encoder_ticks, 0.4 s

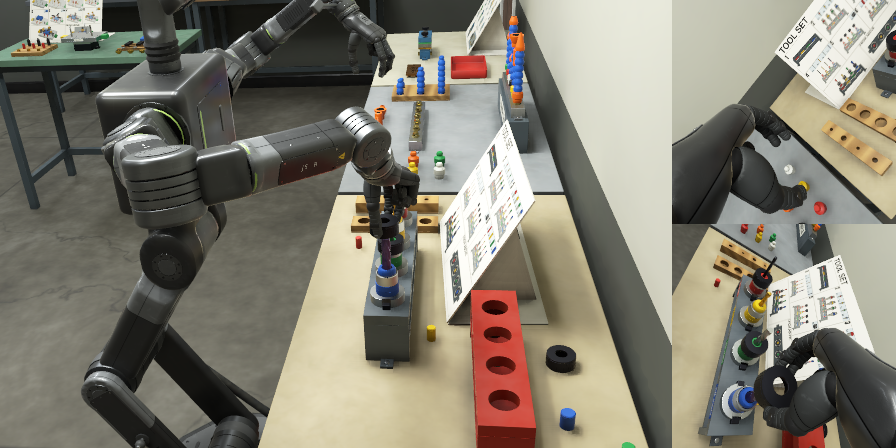R joints 115 61 -111 108 120 -54 -32, 423 -201 258, 0 0 -100, 35 94 0, 42, tips 15 15 124, 24 73 125, 6 71 125, -10 43 56, -22 42 51. L joints 147 100 -112 113 98 -88 -3, 332 449 342, 0 0 -100, -94 34 0, 57, tips 15 -11 124, 24 -83 126, 6 -83 125, -10 -40 66, -22 -40 59. Torso joints 376. Base. Camera 531 -1297 832, -16 87 -46, 99 14 -7
3358,2746,780,3280,3408,1431,1688,42,15,15,124,24,73,125,6,71,125,-10,43,56,-22,42,51,3721,3182,774,3329,3161,1047,2018,57,15,-11,124,24,-83,126,6,-83,125,-10,-40,66,-22,-40,59,376,0,0,2048

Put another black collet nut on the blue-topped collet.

3292,2734,726,3278,3375,1522,1655,27,16,33,122,23,64,124,6,62,122,-10,43,56,-21,41,52,3721,3182,775,3328,3162,1046,2018,57,15,-11,124,24,-83,126,6,-83,125,-10,-40,66,-22,-40,59,376,0,0,2048
